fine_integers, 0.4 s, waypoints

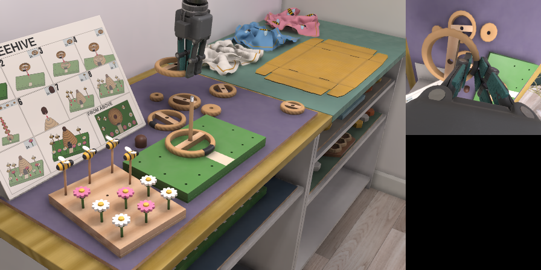R 790 -401 920, 6 -2 -100, -94 34 -6, 17. Camera 350 752 1414, 28 -83 -49, -94 -35 5
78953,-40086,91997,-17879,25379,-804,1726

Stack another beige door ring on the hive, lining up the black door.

71202,-28070,97421,-18220,25155,-656,837
